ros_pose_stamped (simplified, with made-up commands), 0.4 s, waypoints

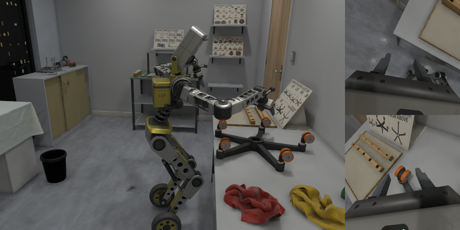R 556 -236 158, 54 47 -70, 58 -81 -10, 68. L 316 467 182, 37 0 -93, 0 -100 0, 62. Base. Camera -201 -1703 634, 12 94 -31, 99 -12 0
right_pose: {position: {x: 0.5562, y: -0.2357, z: 0.1578}, orientation: {x: -0.883, y: -0.265, z: -0.352, w: 0.161}}
right_gripper: {position: 0.0678}
left_pose: {position: {x: 0.3161, y: 0.4675, z: 0.1817}, orientation: {x: 0.982, y: 0.002, z: 0.190, w: 0.000}}
left_gripper: {position: 0.0616}
base: {forward: 0.0000, left: 0.0000, turn_left: 0.000}

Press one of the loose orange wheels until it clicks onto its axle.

right_pose: {position: {x: 0.5527, y: -0.2154, z: 0.1474}, orientation: {x: -0.951, y: -0.043, z: -0.303, w: 0.050}}
left_pose: {position: {x: 0.3162, y: 0.4674, z: 0.1816}, orientation: {x: 0.982, y: 0.002, z: 0.190, w: 0.000}}
